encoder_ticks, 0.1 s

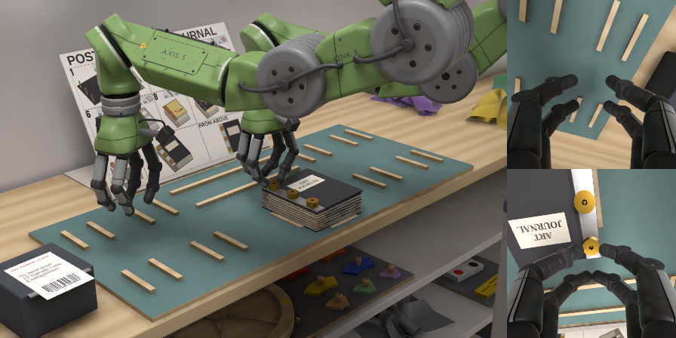R joints -32 9 21 73 134 129 83, 465 41 71, 1 0 -100, 13 99 0, 17, tips 19 -16 146, 18 17 146, -18 8 143, -18 -7 143. L joints 18 -16 71 43 42 -121 -48, 482 330 109, 0 0 -100, -32 95 0, 32, tips 18 24 147, 18 -24 146, -18 -24 147, -18 24 146. Torso joints 776. Base. Camera -495 939 626, 69 -62 -38, -67 -74 -2
1685,2154,2288,2874,3570,3512,2998,17,19,-16,146,18,17,146,-18,8,143,-18,-7,143,2256,1868,2853,2542,2524,666,1505,32,18,24,147,18,-24,146,-18,-24,147,-18,24,146,776,0,0,2048

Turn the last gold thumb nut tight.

1666,2102,2316,2915,3594,3453,2768,22,19,-19,146,18,20,146,-18,12,144,-18,-12,143,2256,1865,2855,2545,2525,666,1505,32,18,23,147,18,-25,147,-18,-23,147,-18,23,146,776,0,0,2048
